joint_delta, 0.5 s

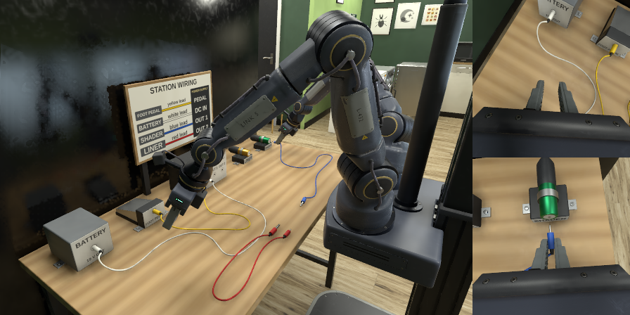R joints 20 40 -5 92 -5 12 -24, 589 -380 875, 51 1 -86, 1 -100 0, 10. L joints 40 12 2 107 -18 21 -4, 427 510 976, 43 20 -88, 42 -91 0, 24. Torso joints 529. Base. Camera -54 914 1398, 53 -75 -39, -82 -57 -1

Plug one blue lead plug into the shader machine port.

R594505599552489360457490 B500500500
